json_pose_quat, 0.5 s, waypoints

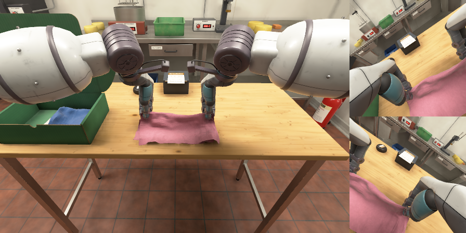R 750 -117 60, -15 0 -99, 99 0 -15, 0, tips 22 47 154, 31 63 155, 5 58 154. L 752 99 62, -14 0 -99, -99 1 14, 0, tips 21 -46 154, 31 -61 155, 5 -58 153. Base. Head 0 37. Camera 262 0 413, 80 0 -61, 0 -100 0
{"right": {"position": [0.750, -0.117, 0.060], "rotation": [0.053, -0.707, -0.704, 0.052], "gripper": 0.000, "thumb": [0.022, 0.047, 0.154], "index": [0.031, 0.063, 0.155], "middle": [0.005, 0.058, 0.154]}, "left": {"position": [0.752, 0.099, 0.062], "rotation": [0.050, 0.703, -0.707, -0.052], "gripper": 0.000, "thumb": [0.021, -0.046, 0.154], "index": [0.031, -0.061, 0.155], "middle": [0.005, -0.058, 0.153]}, "base": [0.000, 0.000, 0.000], "head": [-0.001, 0.650]}

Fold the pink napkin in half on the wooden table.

{"right": {"position": [0.780, -0.118, 0.035], "rotation": [0.052, -0.707, -0.704, 0.050], "thumb": [0.025, 0.081, 0.139], "index": [0.028, 0.039, 0.144], "middle": [0.007, 0.050, 0.149]}, "left": {"position": [0.783, 0.099, 0.036], "rotation": [0.049, 0.703, -0.707, -0.050], "thumb": [0.025, -0.081, 0.138], "index": [0.028, -0.039, 0.144], "middle": [0.007, -0.049, 0.148]}}
